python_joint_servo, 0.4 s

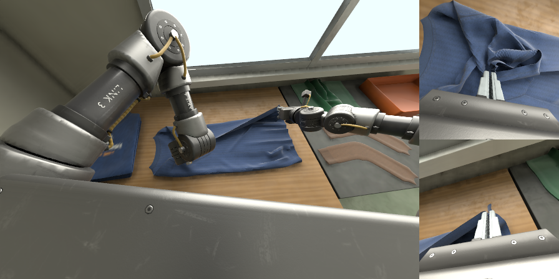R joints 81 53 -114 108 -9 -41 -75, 632 -300 77, 78 15 -61, 19 -98 0, 4. L joints 98 -15 -139 133 -73 -38 72, 387 129 34, 45 11 -89, 22 -97 0, 4. Torso joints 733. Base. Head 6 60. Camera 116 6 611, 49 5 -87, 10 -99 0
right.servo_j([1.412, 0.929, -1.991, 1.881, -0.156, -0.713, -1.313])
right.gripper.move(0.004)
left.servo_j([1.710, -0.254, -2.430, 2.329, -1.269, -0.662, 1.255])
left.gripper.move(0.004)
torso.move(0.733)
base.move(0.000, 0.000, 0.000)
head.move(0.100, 1.051)

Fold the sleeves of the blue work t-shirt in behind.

right.servo_j([1.482, 0.801, -1.981, 1.707, -0.406, -0.572, -1.122])
right.gripper.move(0.006)
left.servo_j([1.710, -0.254, -2.429, 2.329, -1.268, -0.661, 1.254])
left.gripper.move(0.006)
head.move(0.098, 1.051)
